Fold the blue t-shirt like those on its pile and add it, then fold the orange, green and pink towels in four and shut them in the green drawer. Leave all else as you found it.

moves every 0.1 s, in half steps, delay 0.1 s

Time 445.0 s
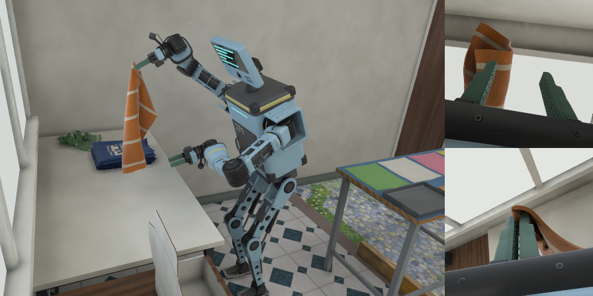C524 R409578645420547462468520593004e459589735 L446689643409527469529489405058e524669587

R499496488520490509500 L483494523503486521500
R496498489518490509500 L483498521503486521500
R498496490514490507500 L486496515502488519500
R499498493511492505500 L490498513503492512500
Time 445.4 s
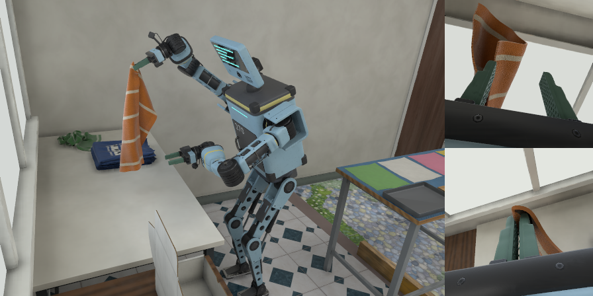C524 R408578643420547463460505592004e461588732 L442689648409512460540498408058e520674597

hold
L499500502501500503500
R500500500502500501500
hold
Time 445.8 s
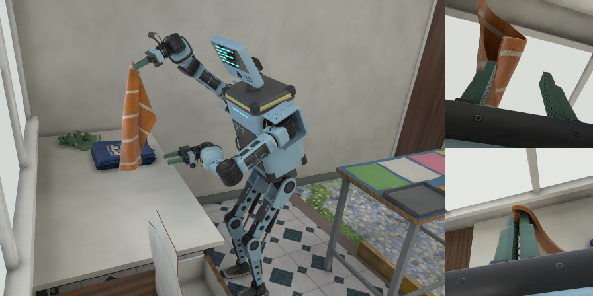C524 R408578642420547462458501591004e461588731 L441688649410509458542500409058e518676600

L500500500
hold
hold
hold
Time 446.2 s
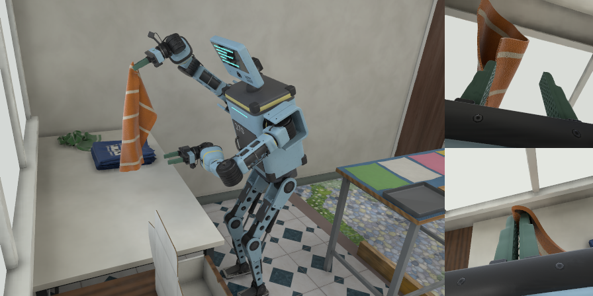C524 R408578642420547463458501591004e461588731 L441688649410509458542500409058e518676600

hold
hold
hold
hold
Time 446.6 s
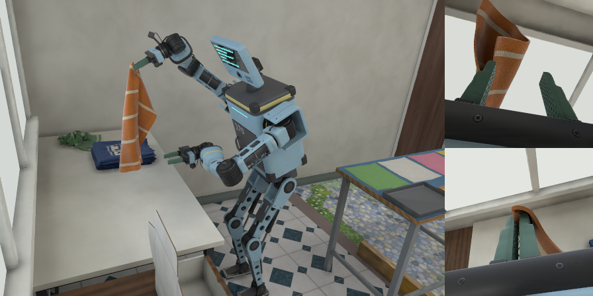C524 R408578642420547463458501591004e461588731 L441688649410509458542500409058e518676600

hold
hold
hold
hold
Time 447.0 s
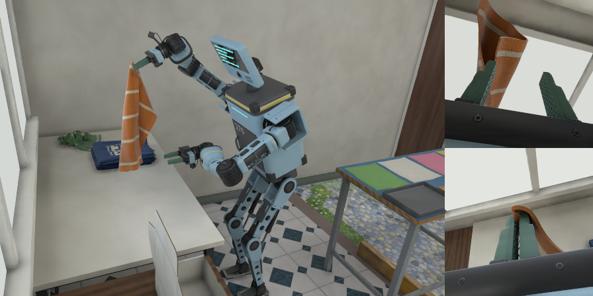C524 R408578642420547463458501591004e461588731 L441688649410509458542500409058e518676600

hold
hold
hold
hold
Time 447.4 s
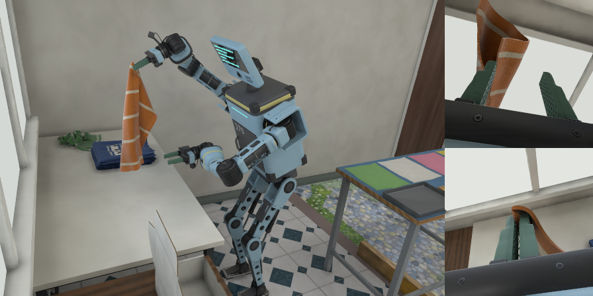C524 R408578642420547463458501591004e461588731 L441688649410509458542500409058e518676600

hold
hold
hold
hold
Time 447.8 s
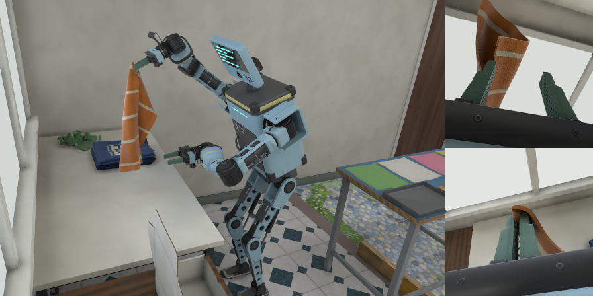C524 R408578642420547463458501591004e461588731 L441688649410509458542500409058e518676600

hold
hold
hold
hold
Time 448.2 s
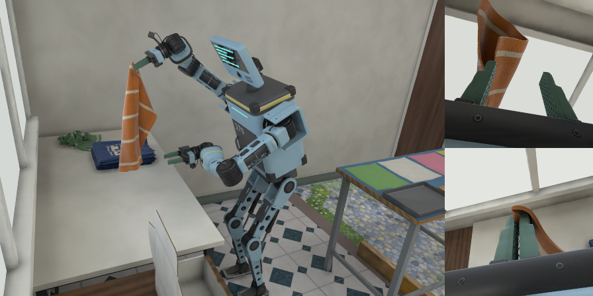C524 R408578642420547463458501591004e461588731 L441688649410509458542500409058e518676600

hold
hold
hold
hold
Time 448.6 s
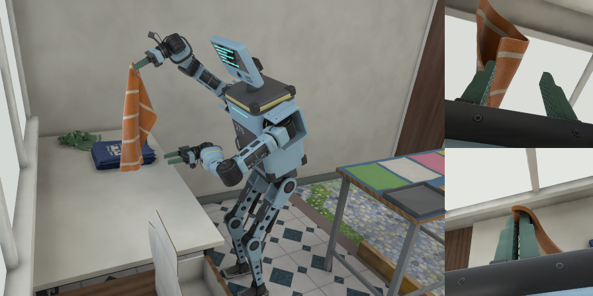C524 R408578642420547463458501591004e461588731 L441688649410509458542500409058e518676600

hold
hold
hold
hold
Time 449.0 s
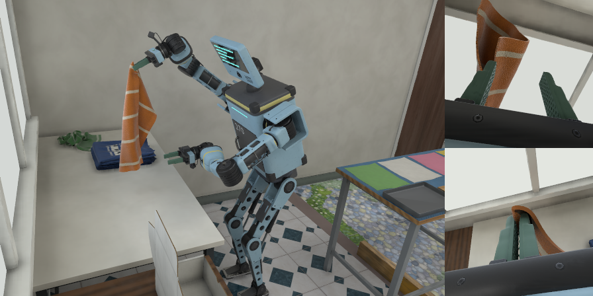C524 R408578642420547463458501591004e461588731 L441688649410509458542500409058e518676600

hold
hold
hold
hold
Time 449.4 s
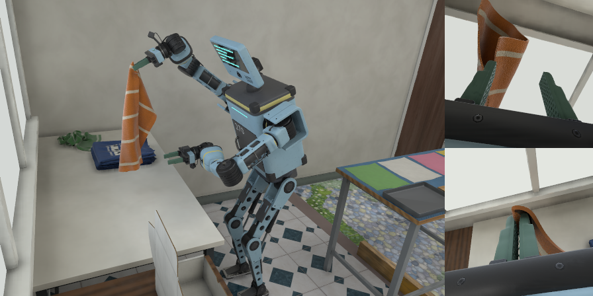C524 R408578642420547463458501591004e461588731 L441688649410509458542500409058e518676600

hold
hold
hold
hold
hold
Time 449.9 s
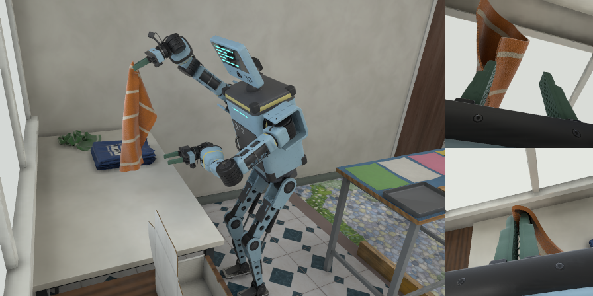C524 R408578642420547463458501591004e461588731 L441688649410509458542500409058e518676600

hold
hold
hold
hold
L491500505500496500500
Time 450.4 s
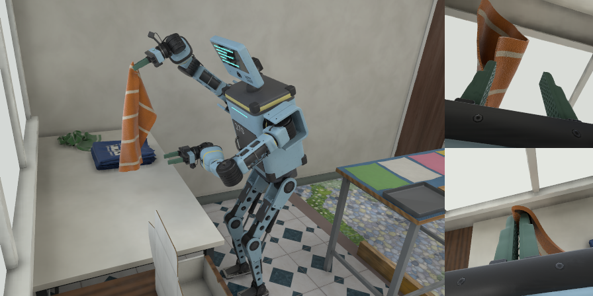C524 R408578642420547463458501591004e461588731 L441688649410509458542500409058e518676600

L480500508500492500500
L467502513500486500500
L459502516498482499497e467498555
R500500500 L454502518498482499500
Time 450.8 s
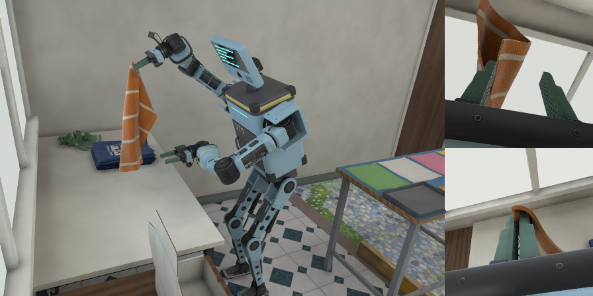C524 R408578642420547463458501591004e461588731 L436688651413509451549500413058e516677606

L455500516500482500500
L454500513500480500497
L455502510500478500493
L455502505499474502500
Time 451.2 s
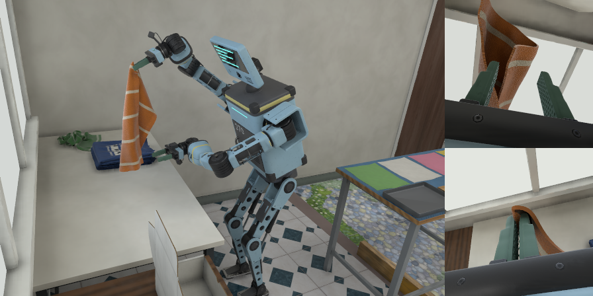C524 R408578642420547463458501591004e461588731 L426688654421508439562500421048e509676620

L457502497499474502500
L463502485500478500500
L467502471500484500500
L469502463
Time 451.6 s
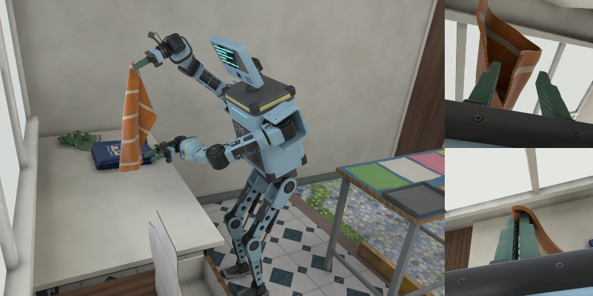C524 R408578642420547463458501591004e461588731 L417688652434507425575500434048e505675635

L467502462e493484497
L466502459
L467500462
L473502469
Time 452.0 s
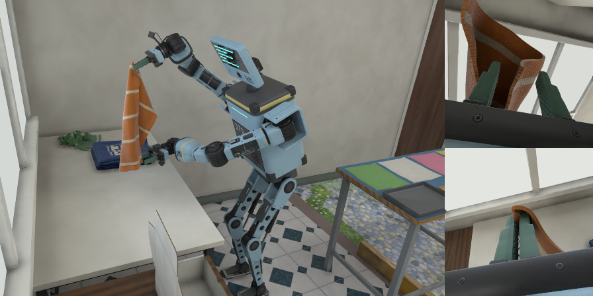C524 R408578642420547463458501591004e461588731 L410689644435507424576500435048e504672636

L482500478
L492500489
hold
L500500500
